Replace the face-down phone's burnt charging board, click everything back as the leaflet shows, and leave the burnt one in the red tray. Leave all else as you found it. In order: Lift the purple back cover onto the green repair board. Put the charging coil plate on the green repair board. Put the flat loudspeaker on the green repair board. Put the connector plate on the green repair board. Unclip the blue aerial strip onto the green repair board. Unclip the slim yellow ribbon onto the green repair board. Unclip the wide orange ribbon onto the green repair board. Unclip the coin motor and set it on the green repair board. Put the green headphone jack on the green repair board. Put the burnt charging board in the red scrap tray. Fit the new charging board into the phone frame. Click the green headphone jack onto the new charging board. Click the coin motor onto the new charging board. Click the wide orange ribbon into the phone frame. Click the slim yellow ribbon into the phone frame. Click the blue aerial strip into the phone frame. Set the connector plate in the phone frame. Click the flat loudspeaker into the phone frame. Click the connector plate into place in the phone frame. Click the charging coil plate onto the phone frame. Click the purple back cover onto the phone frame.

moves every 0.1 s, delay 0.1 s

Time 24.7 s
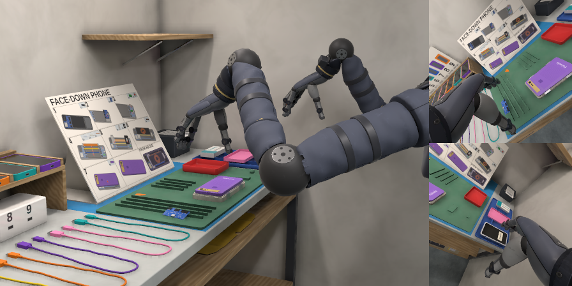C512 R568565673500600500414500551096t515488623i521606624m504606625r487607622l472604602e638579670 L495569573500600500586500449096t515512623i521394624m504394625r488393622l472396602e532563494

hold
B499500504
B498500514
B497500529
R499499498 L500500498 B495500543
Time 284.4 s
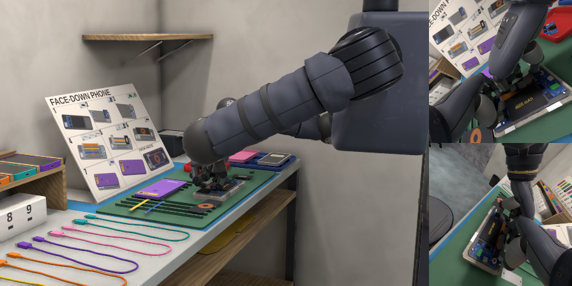C512 R502605620497600493460493409000t517539606i520551607m506544568r490541560l479540555e586572655 L495605604497600501591503459004t518467607i518441608m507455566r490458559l479459553e496554515

Rm500500498r500500499 L500501501
Rt501504499r500501498l500500498
hold
Rm500500499 Li500503499
Lt500499500i500501500
Lt500501500i500499500
Lt500503500i500498500
Lt500504502i499496500
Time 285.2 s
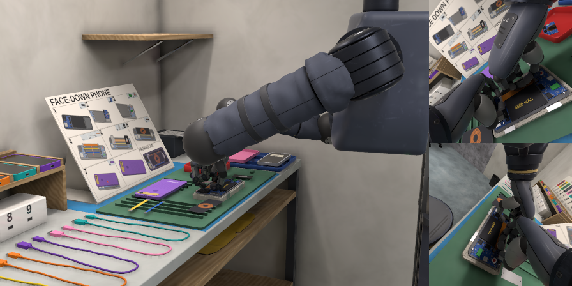C512 R502605620497600493460493409000t518540606i519551607m506544566r490542559l478540553e586572655 L495605604497600501591504459005t518467607i518441608m507455566r490458559l479459553e496554515

Lt500505501i499496500
hold
Lt500504500
hold
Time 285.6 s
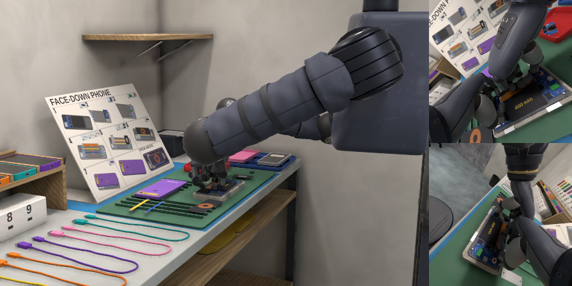C512 R502605620497600493460493409000t518540606i519551607m506544566r490542559l478540553e586572655 L495605604497600501591503459011t518472607i518436608m507455566r490458559l479459553e496554515

L500498500
L500496500t500501500
L499493500
L499492500t500498500i500499500m500501504r500501503l500500502
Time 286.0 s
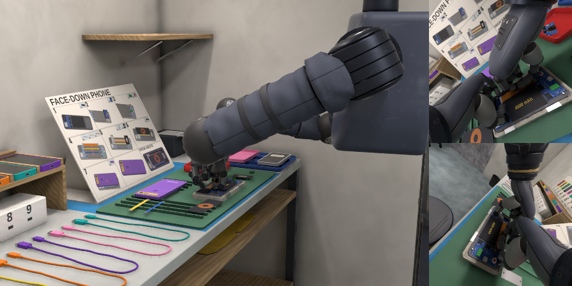C512 R502605620497600493460493409000t518540606i519551607m506544566r490542559l478540553e586572655 L495605604497600501591503459013t518474607i517436608m507455566r490458559l479459553e496554515

Lm500500506r500502503l500500503
L500498500m500500506r500502504
Lm500500504r500501503
Lm500501503l500500502
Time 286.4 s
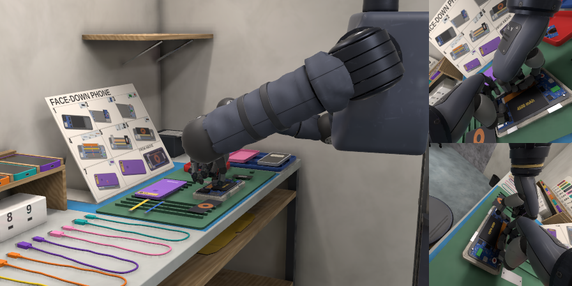C512 R502605620497600493460493409000t518540606i519551607m506544566r490542559l478540553e586572655 L495602604497600501591503459012t518472607i517435608m507456572r490460563l478459556e495553515

Lr500500502
L500496500
L499492498r500499502l500501501
R501498500 L494492487
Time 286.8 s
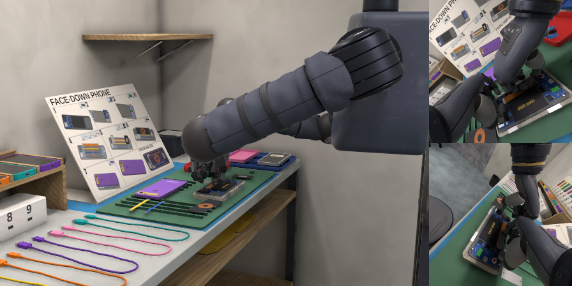C512 R502605620497600493460493409000t518540606i519551607m506544566r490542559l478540553e586572655 L495601604497600501591503459011t518472607i517435608m507457574r490461565l478459558e495553515

R500495500 L488495475
R500493500r500500499 L487498471l501501501e489496471
R499492497 L489499475
R495494488 L494500486
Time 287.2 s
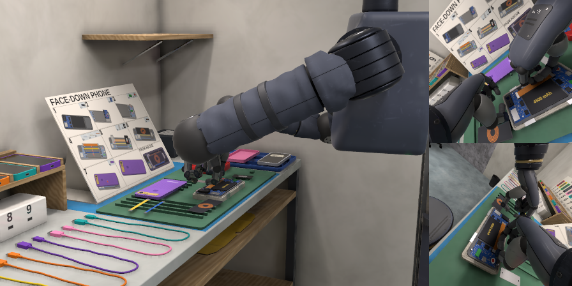C512 R502602620497600494460493409000t518540606i519551607m506544566r490542558l478540553e586572656 L490599593497600502591504459011t518472607i517435608m507457574r490460566l479461559e491551505

R491496481 L498500496
R493498485
L500500500
Rt500502499i500498499r500500501
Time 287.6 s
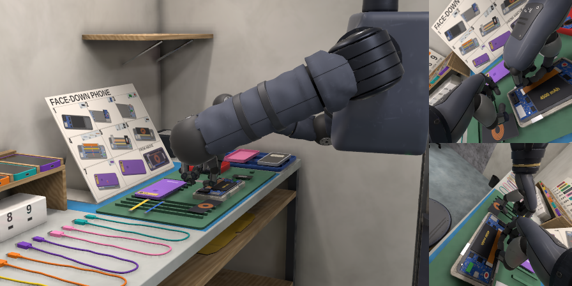C512 R499601615498600494460493409000t518540606i519551607m506544566r490542558l478540553e582573654 L490599592497600501591503459011t518472607i517435608m507457574r490460566l479461559e491551503

R501500500m500500501l501500501
Rm500500502r500499502
Rl501500501
Rt501501499l500500501
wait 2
